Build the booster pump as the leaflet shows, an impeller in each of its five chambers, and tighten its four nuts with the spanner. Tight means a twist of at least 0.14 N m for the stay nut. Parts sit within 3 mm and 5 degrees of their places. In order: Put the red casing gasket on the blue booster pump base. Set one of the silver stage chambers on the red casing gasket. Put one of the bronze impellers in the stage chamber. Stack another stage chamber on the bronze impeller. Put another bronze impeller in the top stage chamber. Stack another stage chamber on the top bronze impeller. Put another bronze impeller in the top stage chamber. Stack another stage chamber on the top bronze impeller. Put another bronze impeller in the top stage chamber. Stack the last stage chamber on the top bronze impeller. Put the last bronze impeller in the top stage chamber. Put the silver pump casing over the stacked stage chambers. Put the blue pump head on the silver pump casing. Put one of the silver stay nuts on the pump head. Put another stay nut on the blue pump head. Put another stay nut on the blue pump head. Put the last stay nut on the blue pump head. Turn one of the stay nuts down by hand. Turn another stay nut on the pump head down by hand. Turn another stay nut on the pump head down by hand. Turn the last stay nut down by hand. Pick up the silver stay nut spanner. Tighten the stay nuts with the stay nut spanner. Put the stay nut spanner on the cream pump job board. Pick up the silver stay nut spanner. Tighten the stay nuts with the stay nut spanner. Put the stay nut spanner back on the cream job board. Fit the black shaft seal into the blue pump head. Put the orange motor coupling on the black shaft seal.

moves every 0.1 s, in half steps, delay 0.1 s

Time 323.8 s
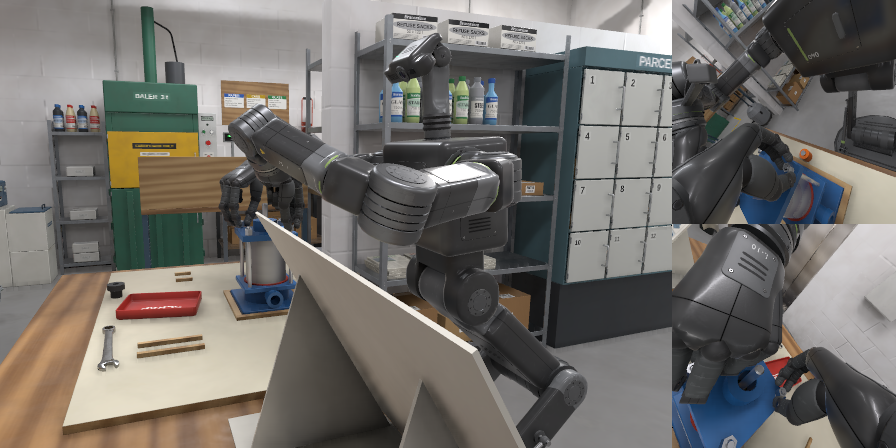C509 R451541506494600492440490421013t514534624i524562625m506561625r491541558l478540553e459518602 L478540492503600509481510402011t515466624i524438625m506441625r491461558l479461553e522521421

R497496503498394501500m500499500 L504498501501392502500e583468441
R496498501497400499500 L504498501501398502500
R496496499497402499500r500500501 L505496502503400501500m500502499
R497498499497404499500t500499500m500501500r500500502l500499503 L506498504503402501500e533454484
R497498499498404501500l500499504 L504496505501404502500m500502499
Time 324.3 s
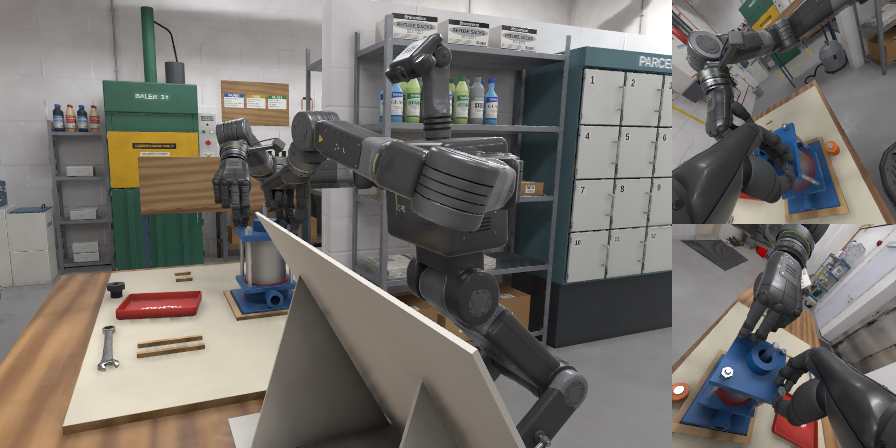C509 R450541506502599490521490403014t514533624i524562625m506560625r491541559l478540553e460523605 L478541492494600507562509422010t516466623i524440625m506441624r491461558l479461553e539514408

R500498500500404500500t501502500i500499500m500500501r499500507l501499506 L503498503501406502500t499502501m501499500r500499506l500500506e474488516
R500498500501398502500t501505500i500496500m500496501 L502498506501400502500t499499501i500504500m501498501r499499508e433518539
R499498498501390502500 L502498506501390502500t500498501
R499498498500410500500t500504500i500496500m500495500l500500501e504466397 L502494506501410502500t500496500i500504500
Rt499499500i500496500m500500499 L501496502499454503500t500495500i500499500
